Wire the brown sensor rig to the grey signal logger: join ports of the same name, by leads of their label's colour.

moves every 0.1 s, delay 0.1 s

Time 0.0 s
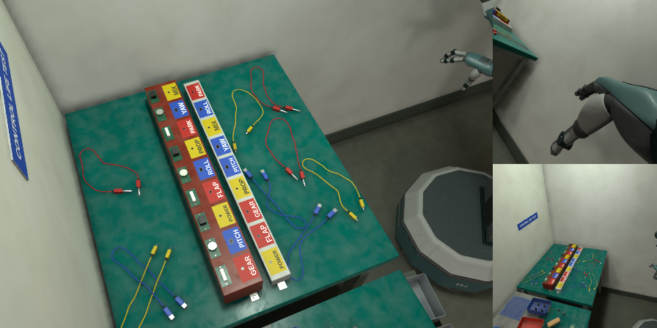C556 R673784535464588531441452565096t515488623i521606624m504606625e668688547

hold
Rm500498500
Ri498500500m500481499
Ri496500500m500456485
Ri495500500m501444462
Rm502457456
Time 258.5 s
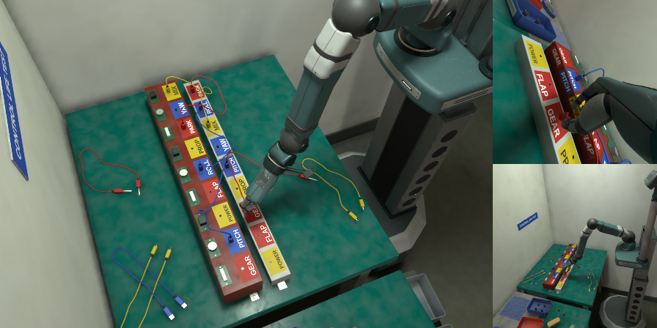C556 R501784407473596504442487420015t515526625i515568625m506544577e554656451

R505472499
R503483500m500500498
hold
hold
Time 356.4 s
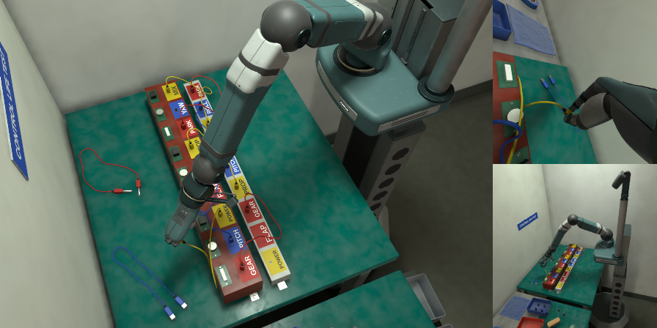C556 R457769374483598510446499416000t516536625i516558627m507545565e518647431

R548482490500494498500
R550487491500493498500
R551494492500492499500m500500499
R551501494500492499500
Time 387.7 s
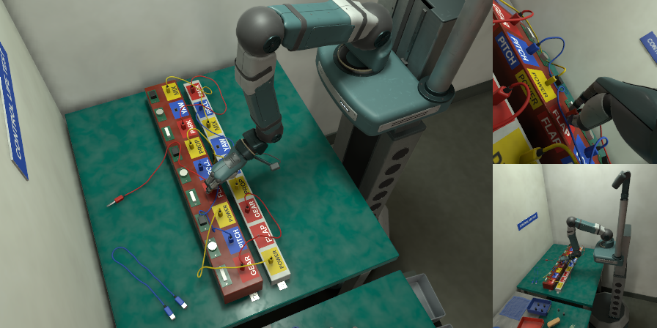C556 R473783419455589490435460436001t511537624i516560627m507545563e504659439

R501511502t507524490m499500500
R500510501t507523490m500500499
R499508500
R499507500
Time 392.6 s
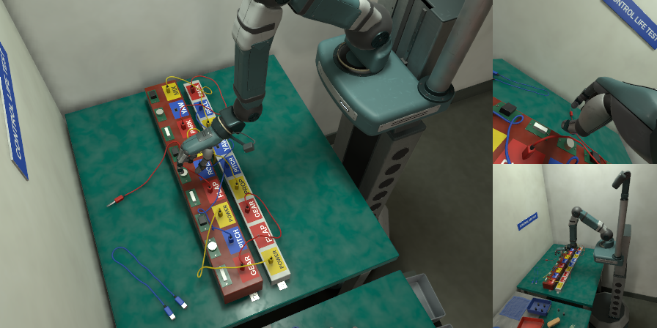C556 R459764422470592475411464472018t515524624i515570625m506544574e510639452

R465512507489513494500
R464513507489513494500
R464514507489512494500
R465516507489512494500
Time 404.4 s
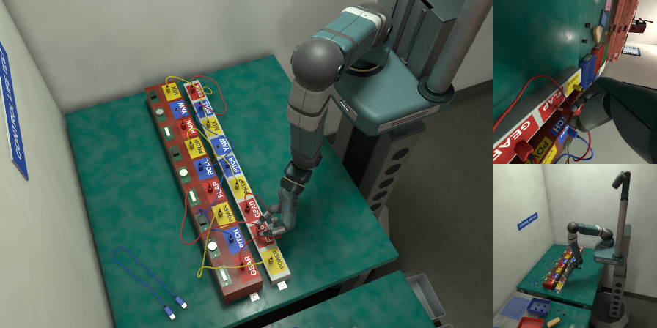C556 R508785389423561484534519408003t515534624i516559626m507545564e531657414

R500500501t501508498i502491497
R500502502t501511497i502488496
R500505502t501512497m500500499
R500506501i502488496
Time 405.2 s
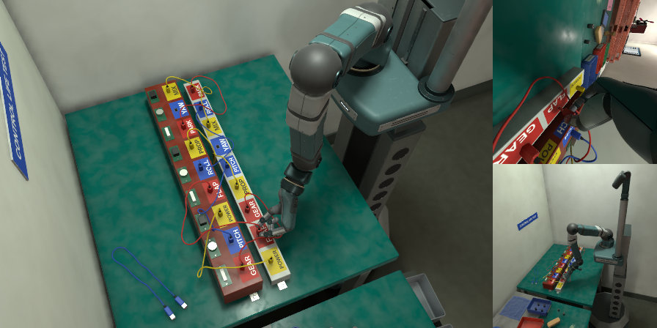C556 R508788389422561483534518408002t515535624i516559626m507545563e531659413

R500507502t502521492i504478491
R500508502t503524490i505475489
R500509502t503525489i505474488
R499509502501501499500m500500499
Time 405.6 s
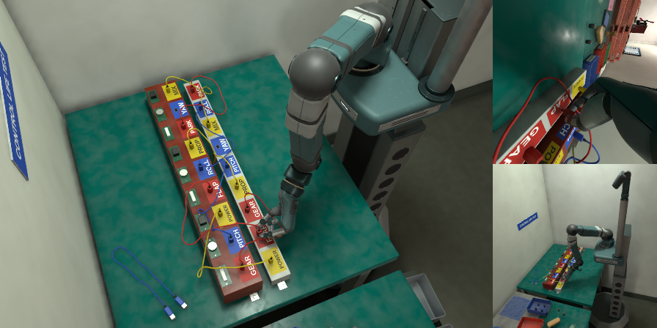C556 R508789389422561483534518408001t514536624i516559626m507545563e530662412

R499500500500500500500
R500498501501500500500
hold
hold
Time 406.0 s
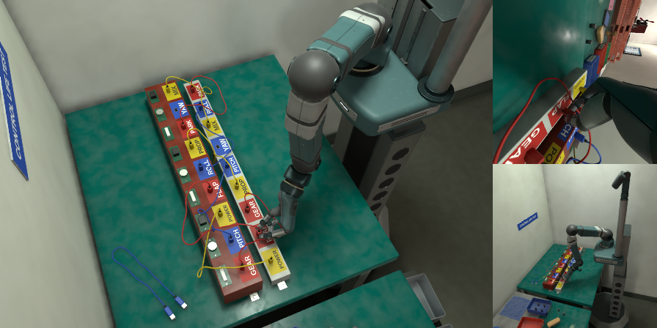C556 R508790389422561483534518408000t515536624i516559626m507545562e530662412

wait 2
R499500502501501499500
R499501501503504494500t502520492i504477491
R498502500505507488500t502517494i503480493
R498501500505509486500t502515495i503483494
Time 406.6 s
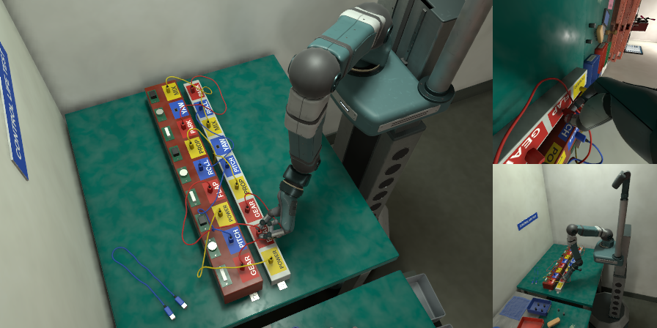C556 R508790389424563485533518408000t515537624i516559626m507545562e530660412

R497501500505510486500t502513496i503484495
R497501500504511486500t502513496i503485495
R497500500504512486500t502512496i502486495
R497501500503513486500t502511497
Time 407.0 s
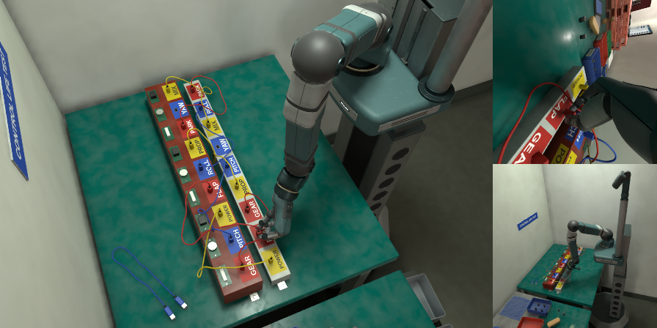C556 R508790389438579500523518404002t514536624i516559626m507545562e531653416

R497501500502514487500i502487496
R497501500502514488500
R497501500502514489500t502511497i502488496
R497501501501514489500
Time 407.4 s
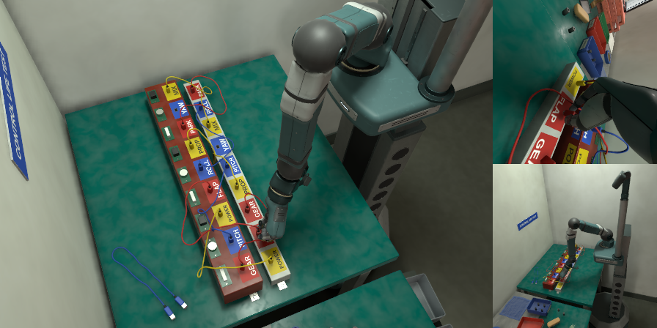C556 R508790388455589513507518402002t514535624i516559626m507545562e531649418

R497501501500515490500
R497501501500516490500
R497501501500515491500
R498501502500509494500
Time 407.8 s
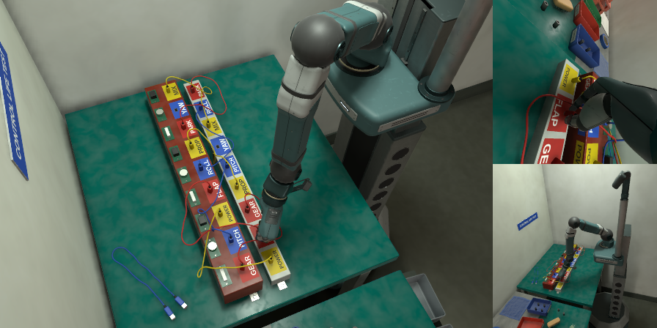C556 R507790388471593520491518402002t513535625i516559626m507545562e530648419

R499501502500504498500
hold
hold
R500504502t503517494i503482493m500500501
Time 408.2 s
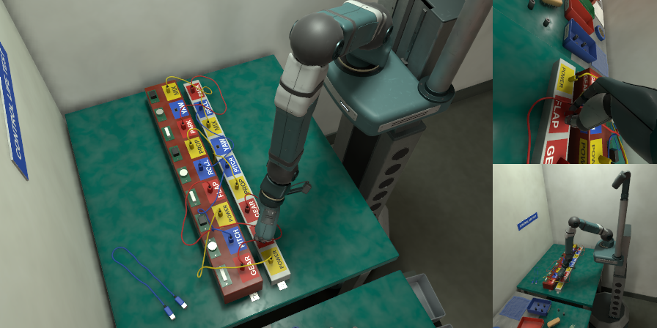C556 R507790388480595522481519404002t513535625i516559626m507545562e530647420

R500506503t504525490i505474489
R500508503t505527489i505473488
R500510503
hold
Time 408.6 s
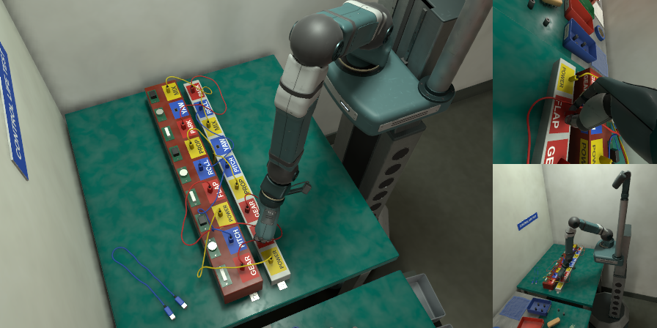C556 R507791388479595522481518403001t513535624i516558625m507545563e530648420

R499507502
R500506502
R501507502
R503507502501499499500
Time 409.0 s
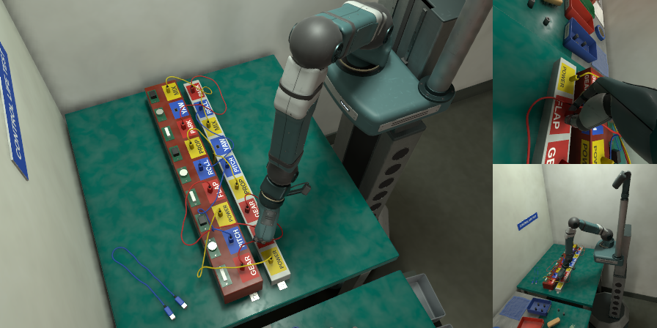C556 R507791388479595522481518403001t514535624i516557625m507545563e530649419

R503507504
R502507505501500499500
R501507506
R500507506501501499500
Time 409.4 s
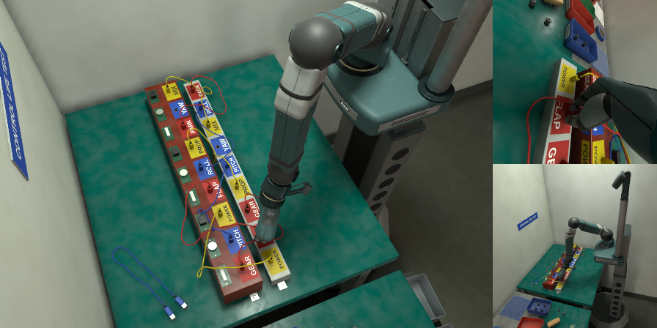C556 R507791388479595522482518403001t513535624i516558625m507545563e530649419

R499507505
R499508504
R501508503
hold
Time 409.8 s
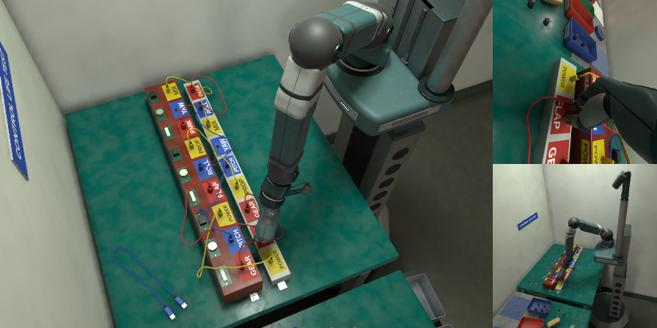C556 R507791388479595521481518403001t513535624i516558626m507545563e530649419

hold
R500509504
R500510504
R500511504
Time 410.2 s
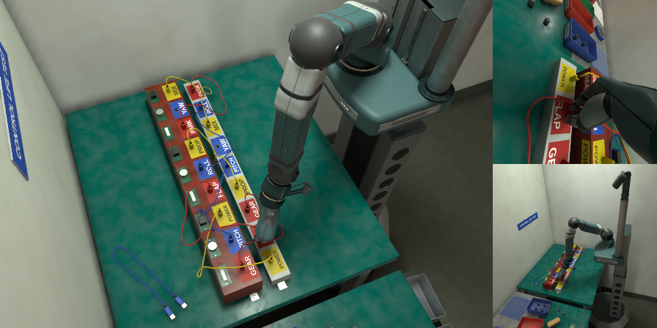C556 R507791388479595521481518403001t513535624i516558626m507545563e530649419

R500510503
R500505503502500499500
R500500502t505526489
R500500502t504518493i503482492m500500502
Rt502503498i500497498m500497504
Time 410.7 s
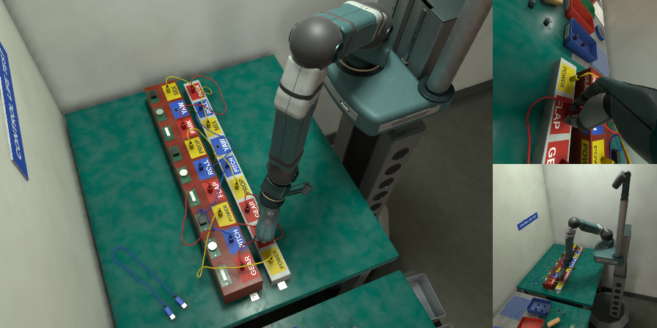C556 R507791388480595522481518404001t514535624i516558626m507545563e530648419

Rt502492500i499508500m499499506
Rt502491500i499509500
Rt501490500i499509500m500500504
Rt500495500m500500503
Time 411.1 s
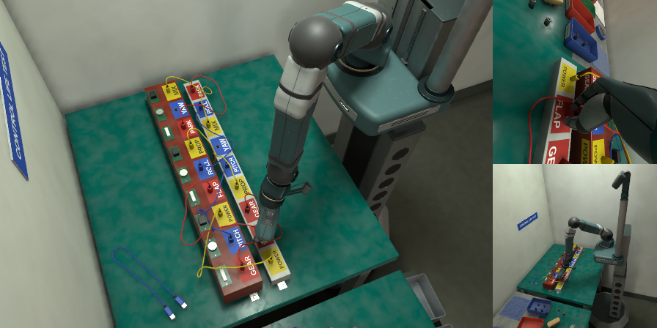C556 R507791388480595523481519404006t515532624i516562625m506543568e530648419

Rt500499500i500502500m500500503
R500499500i500499500m500500504
R501493499m500501505
R502485497500499500500m500501505
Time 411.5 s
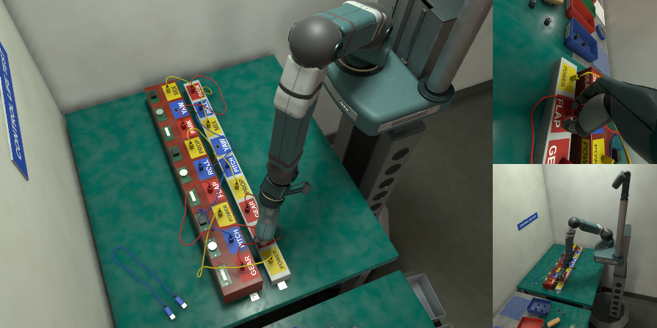C556 R507791388480595523481519404015t515526624i515568625m506543572e530648420

R503477496m500501502
R504472496500499500500m500500499
R503470496500498500500
R503472496
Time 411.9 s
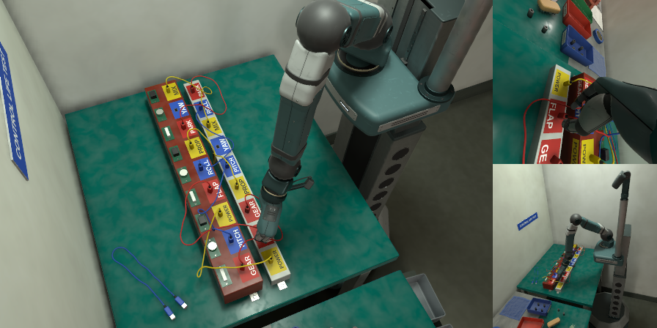C556 R508783387480595522482519403015t515526624i515567625m506544576e534640423

R502483498
R501495499
hold
hold
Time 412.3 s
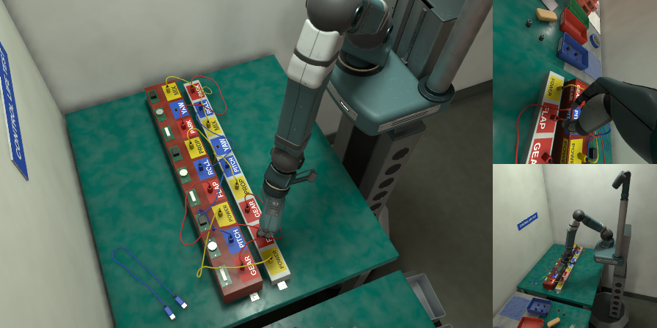C556 R510774386479595522484519403015t515526624i515567625m507544574e537634427

R496486498499504499500t500504500i500496500
R491472495498508497500
R482470490496512496500t500504500i500496500
R473476484495515496500t500499500i500499500
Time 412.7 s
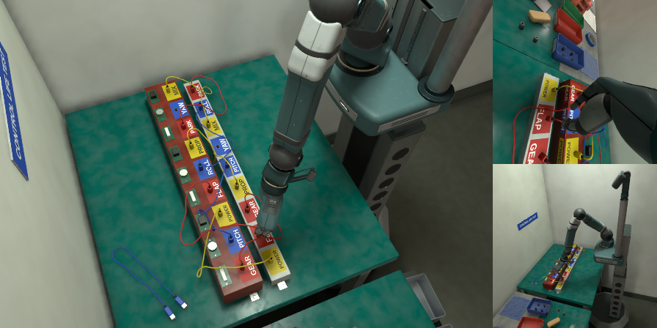C556 R508768384483596522479518404011t515528624i515565625m507543574e538630430

R467485480495517495500t500503499i500496499m500500499
R464492478495517495500t500502500i500498500m499500500
R462498478495517495500i500497500
R461503478495517495500t500505499i501495499m500500498
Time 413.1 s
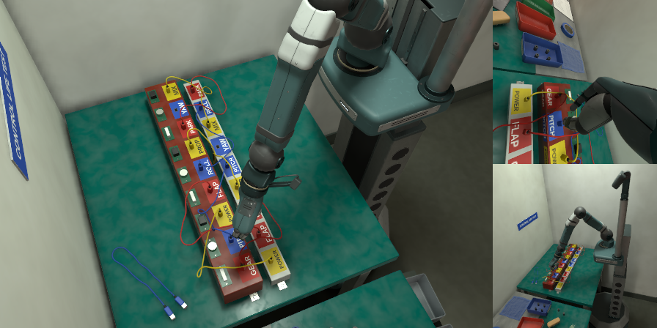C556 R495761376495598517457513411007t516531624i515561625m506543574e535630432

R460508477494516495500t499500500i500499500m501500500
R460513476494516496500i500502500m500500501
R459517476493516496500
R460521476493516496500t500499501
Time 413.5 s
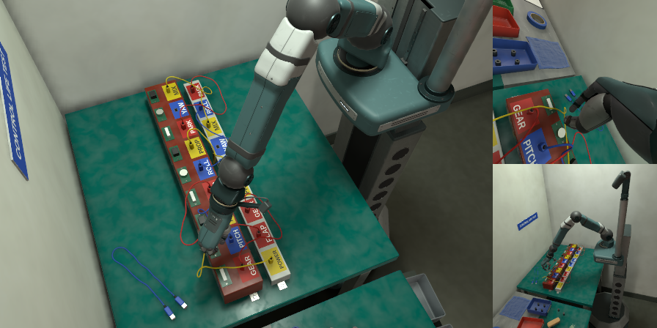C556 R478764365507599509437511423004t515533624i516559625m507543574e527641428

R461526477493516495500
R463531479493516495500
R468537482493514496500
R474540486494512497500
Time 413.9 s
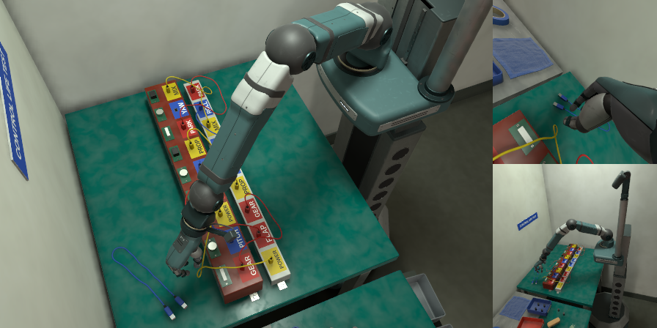C556 R462775354516599497421511440006t515531625i516561625m506544575e518659423

R483538491495510498500
R491532496496507499500
R497519499
R499506500499501500500
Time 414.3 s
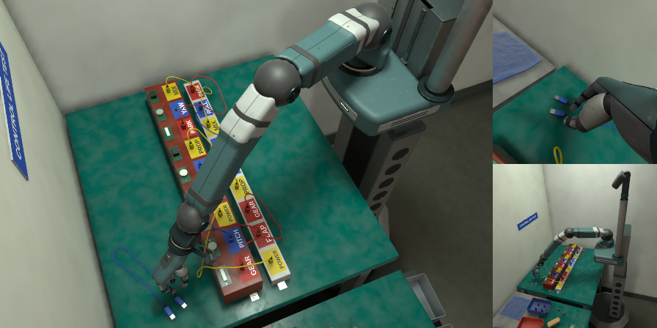C556 R454790349519597488413511452006t515532625i516561625m506544575e513678420

hold
hold
R498504495
R497509489
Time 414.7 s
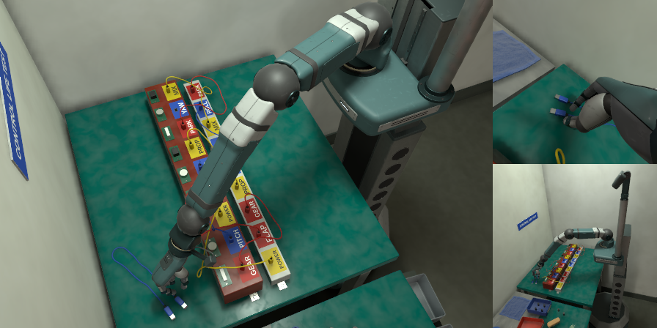C556 R454792349519597487412511453006t515532625i516561625m506544575e513680420

R497512489500499501500
R497514492
R498513495
R500511498500500500500
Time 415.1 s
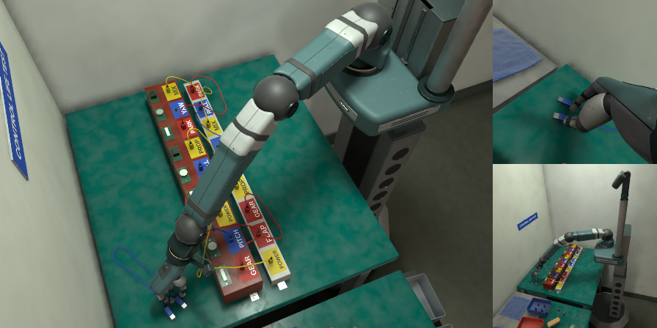C556 R452797345519597487413510452006t515532625i516561625m506544575e513689419

R500508499
R500505500
R501503502
R503502503
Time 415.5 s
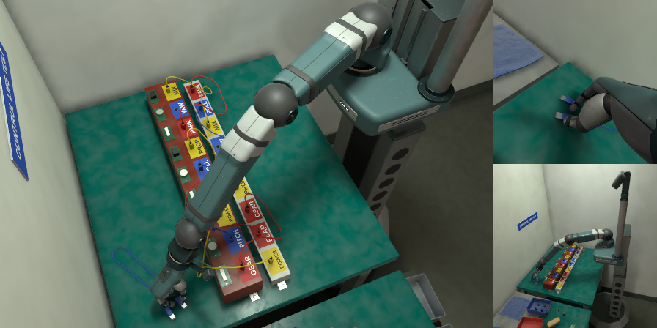C556 R452801344519597487413510452006t515532625i516561625m506544575e513693419

R503503504
R504503505
R503503504t500501499
R502502503
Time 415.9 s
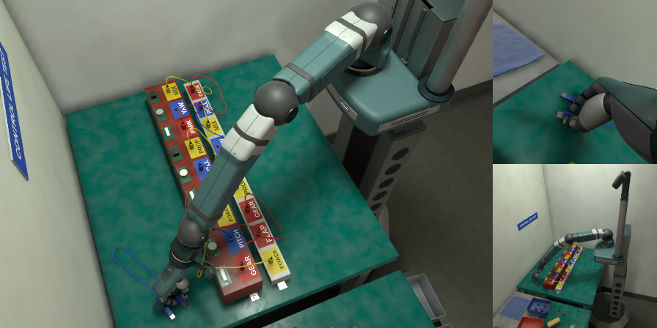C556 R454801345519597487413510452007t515531625i516561625m506544575e513691419

R502502503
R502502503499500501500
R502501502498499503500t500505499i500497499m500500498
R502501502497497505500t501508498i501493498m500500497
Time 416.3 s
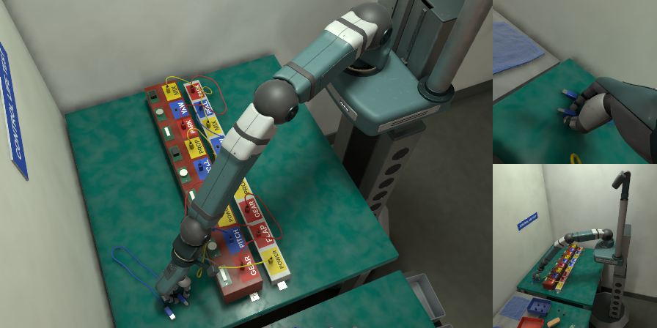C556 R455802346518597486413509452006t515532624i516561625m506544575e513690419

R501501501498498504500t501508498i501493498
Rm500500497
R500500500m500500497
Rm500500497
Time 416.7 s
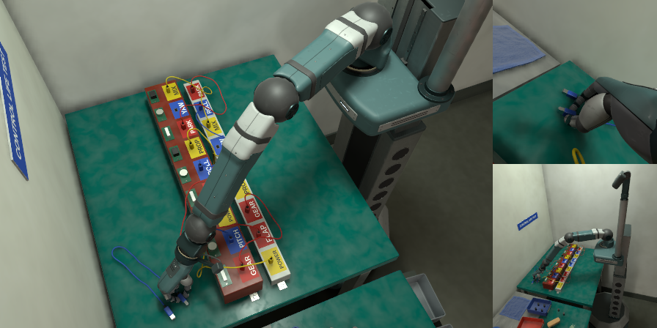C556 R455802347514598484414504449002t516535623i516559624m506544572e513689419

Rm500500497
Rt500507498m500500497
hold
Rm500500497
hold
Rm500500497
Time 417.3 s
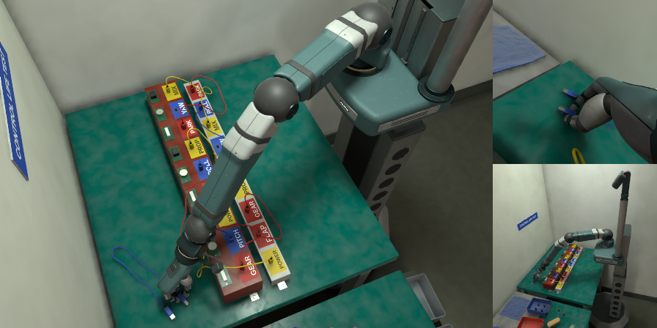C556 R455802347514598484414504449002t516535623i516559624m506544567e513689419

hold
R500499500t501508498i501493498m500501498
R500498500m500501498
R500495500t500508498
R500492500
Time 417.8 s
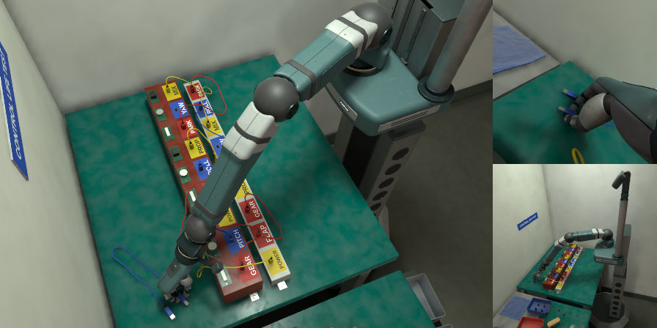C556 R455802347514598484414504449002t516535623i516559624m506545563e513688419

R500487500
R500485501
R500489500
hold
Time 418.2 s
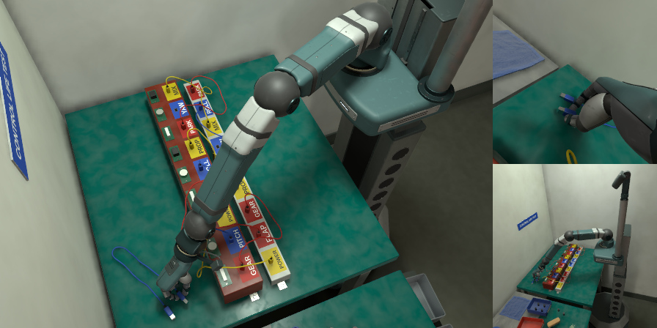C556 R455797347514598484414504449002t516535624i516559625m506545562e514683419

hold
hold
R490495511500502500500t501511497i502490497
R479489523500505500500i502489497
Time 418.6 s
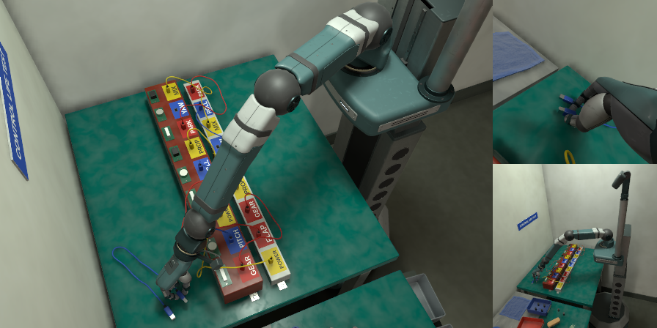C556 R455796347514598484414504450002t516535624i516559625m506545562e514683419

R472485532499507500500
R468485537500508500500t501512496i501488496
R467486541500509500500
R467488543500509500500
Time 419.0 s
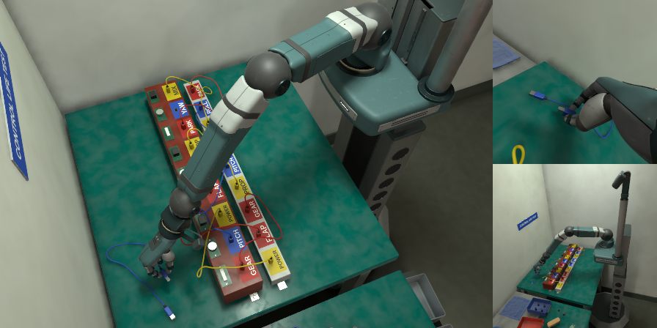C556 R442790361512598482409504460001t516536624i516558625m506545562e509677425

R467491544500509500500
R469494546500509500500
R470495547500509501500
R471496548500509501500
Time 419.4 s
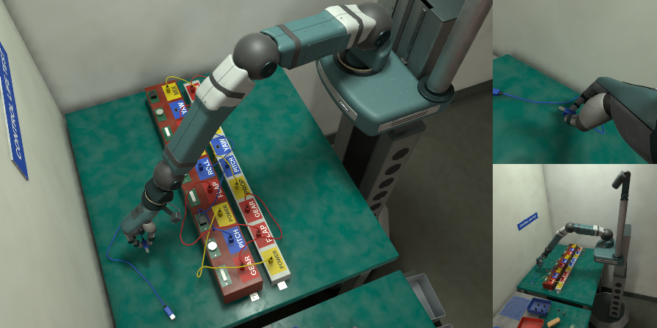C556 R428786380509598480404503473001t516536624i516558625m506545562e502672435

R472498548500509500500
R472498548500509500500
R473498549500509500500
R475499550500509501500
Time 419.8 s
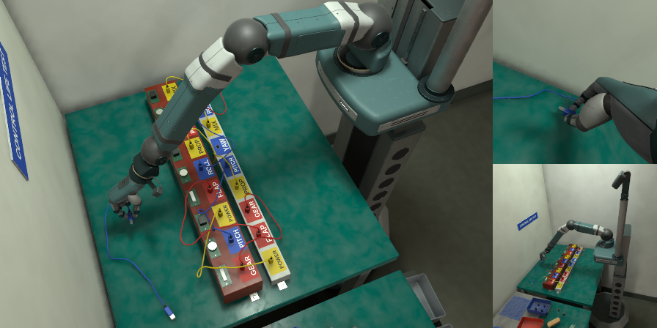C556 R415785401506597478401503486001t516536624i516558625m506545562e497671445

R476499551500509501500
R477499551500509500500
R478498552500509500500
R480497552500509500500
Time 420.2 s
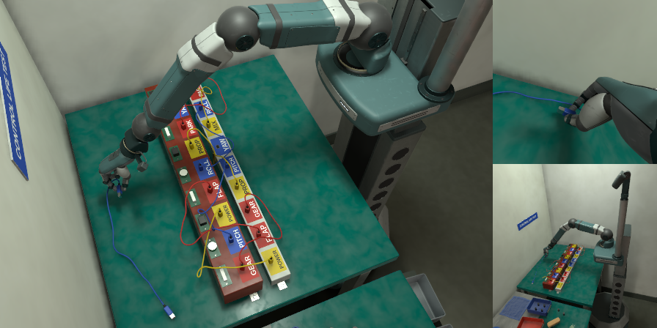C556 R405784422502597477400503500001t516536624i516558625m506545562e493671455

R482495553500509501500
R483494553500509501500
R486493553500508500500
R489491554500508500500
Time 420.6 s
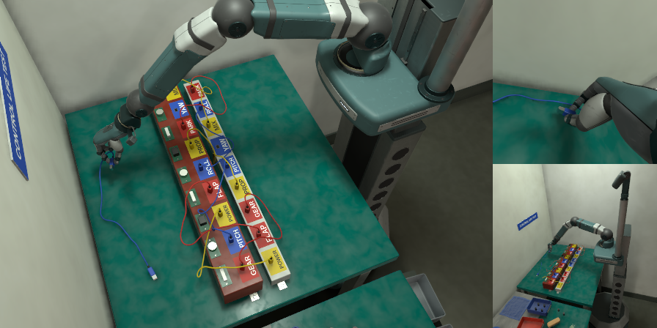C556 R398783442499597477401502512001t516536624i516558625m506545562e490671466

R493489555500509501500
R497488554500509501500
R504487553500508500500
R513486552500508500500
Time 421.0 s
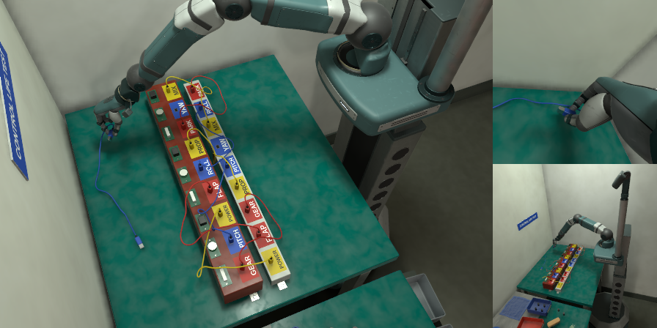C556 R394778468495597477404501527001t516536624i516558625m506545562e490667477

R525488546500508500500
R534490540500507501500
R542493533500506501500
R547496527500506500500
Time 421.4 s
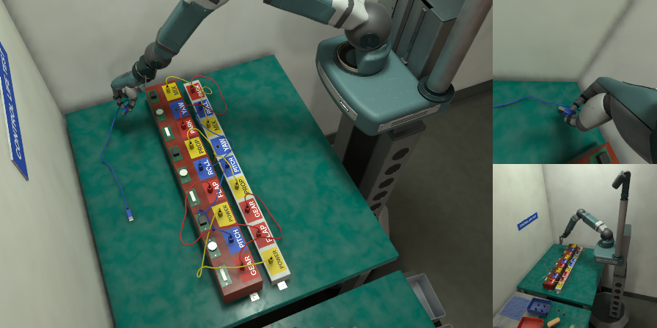C556 R406773487491597478407500538001t516536624i516558625m506545562e494656486

R550499522500505499500
R551501519500505499500
R551504519500505500500
R549509518500505500500
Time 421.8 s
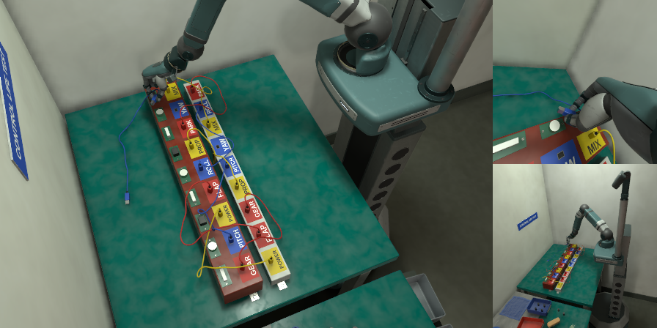C556 R428772496489597478411500545001t516536624i516558625m506545562e500645491

R537518513500504500500
R523526509500503499500
R509527504500501499500
R500521501
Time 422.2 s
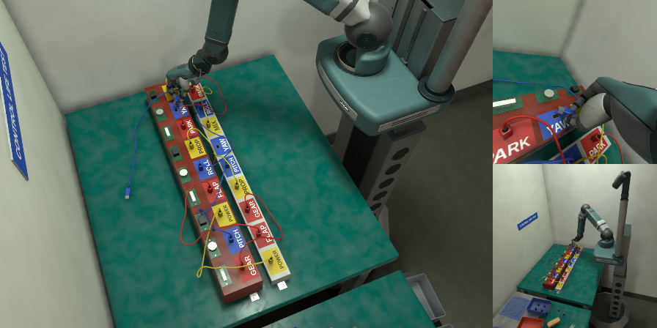C556 R442781502488597479413500550001t516536624i516558625m506545562e501645496

R498511500
hold
Rt500513496
hold
R500501500499501500500t500511496i502490496
